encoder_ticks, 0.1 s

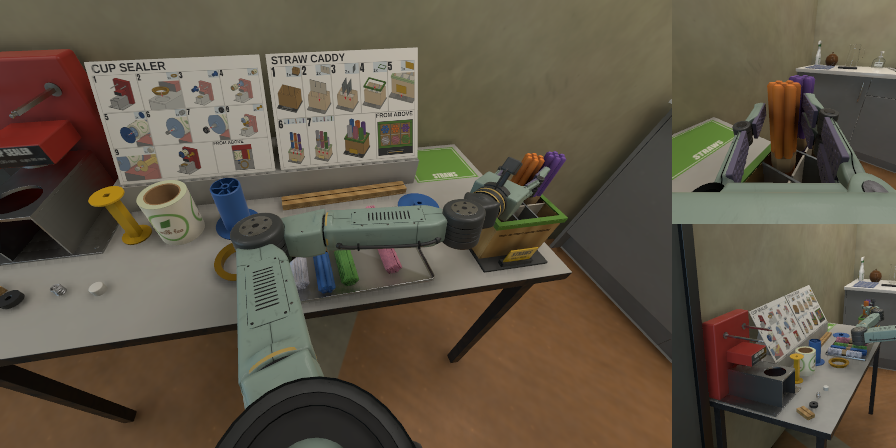R joints -16 78 88 120 1 -43 101, 647 -505 206, 49 -87 0, -87 -49 0, 46. Torso joints 569. Base. Camera 235 -14 550, 69 -12 -72, -17 -98 0
1864,2939,3051,3417,2063,1554,3194,46,569,0,0,2048

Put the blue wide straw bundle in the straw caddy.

1864,2939,3051,3417,2063,1554,3194,46,569,0,0,2048
